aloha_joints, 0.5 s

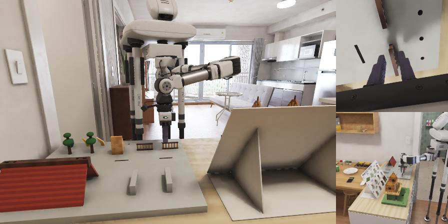R joints -44 97 100 134 -88 -78 15, 559 -128 72, 0 1 -100, -97 26 0, 26. Torso joints 680. Base. Camera 1195 -348 344, -91 34 -23, 35 94 -1
[-0.766, 1.699, 1.740, 2.343, -1.543, -1.366, 0.265, 0.23, 0.680, 0.000, 0.000, 0.000]

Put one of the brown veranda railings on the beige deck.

[-0.758, 1.671, 1.789, 2.335, -1.489, -1.350, 0.264, 0.23, 0.680, 0.000, 0.000, 0.000]
